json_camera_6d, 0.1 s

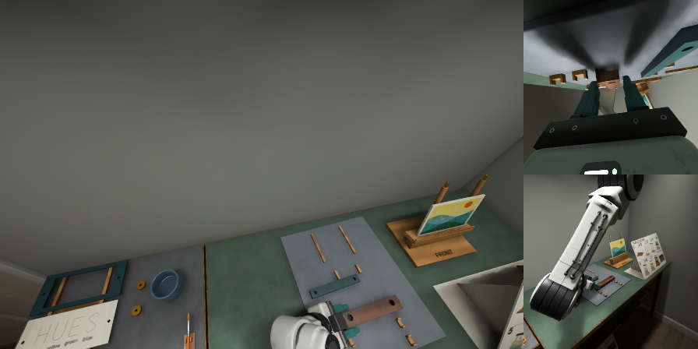R 240 404 546, 78 25 57, -26 -71 66, 43. Base. Camera 721, 0 -68 -73
{"arm": {"position": [0.240, 0.404, 0.546], "rotation": [-0.569, 0.660, 0.490, -0.259, -0.709, 0.656], "gripper": 0.043}, "base": [0.000, 0.000, 0.000]}

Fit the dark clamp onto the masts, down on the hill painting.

{"arm": {"position": [0.244, 0.410, 0.553], "rotation": [-0.570, 0.660, 0.489, -0.259, -0.709, 0.655], "gripper": 0.043}, "base": [0.000, 0.000, 0.000]}
